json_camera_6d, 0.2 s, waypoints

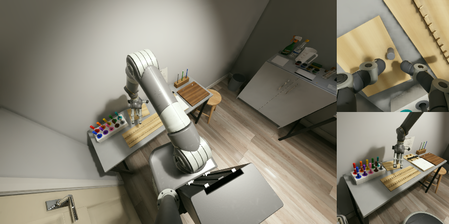R -261 -4 1020, 0 58 82, -4 82 -58, 25, tips 0 -25 175, 30 122 159, 0 23 178, -30 124 157. Base. Camera 1703, 0 -53 -85
{"arm": {"position": [-0.261, -0.004, 1.020], "rotation": [0.999, 0.033, -0.018, -0.037, 0.816, -0.576], "gripper": 0.025, "thumb": [0.000, -0.025, 0.175], "index": [0.030, 0.122, 0.159], "middle": [0.000, 0.023, 0.178], "ring": [-0.030, 0.124, 0.157]}, "base": [0.000, 0.000, 0.000]}

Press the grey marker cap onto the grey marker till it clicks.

{"arm": {"position": [-0.260, -0.004, 1.022], "rotation": [0.999, 0.033, -0.018, -0.038, 0.818, -0.575], "gripper": 0.024, "thumb": [0.000, -0.025, 0.175], "index": [0.030, 0.126, 0.156], "middle": [0.000, 0.022, 0.178], "ring": [-0.030, 0.124, 0.158]}, "base": [-0.001, 0.000, -0.001]}
